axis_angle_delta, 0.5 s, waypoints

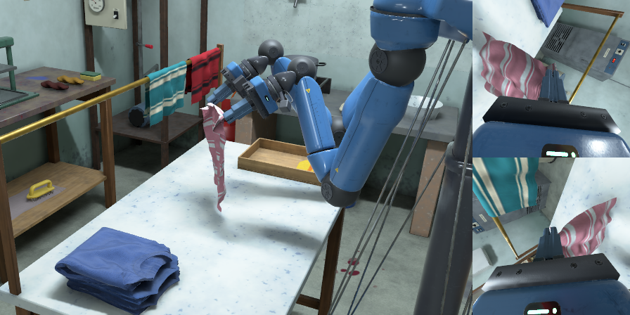R 601 2 302, 60 49 -64, -50 -39 -77, 2. L 482 152 318, 68 50 -54, 39 37 84, 1. Base. Camera -29 1349 759, 35 -85 -39, -92 -39 5

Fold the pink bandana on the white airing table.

right position: 2.9 2.3 0.1; rotation: 0.41 -0.91 0.02 1.4; gripper: 0.0
left position: 2.9 2.4 0.3; rotation: -0.19 0.98 -0.04 6.0; gripper: 0.1
base: 0.0 0.0 0.0
